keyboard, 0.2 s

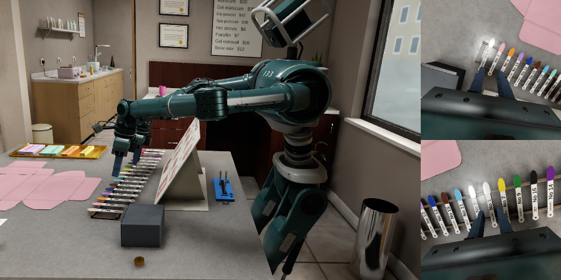R -290 469 1278, -19 98 2, 4 -1 100, 28. L -285 397 969, -22 98 -3, -15 0 99, 28. Base. Camera 547, 1 28 96, 100 -5 0

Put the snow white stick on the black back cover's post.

L> a19 f37 s11 e8 j2
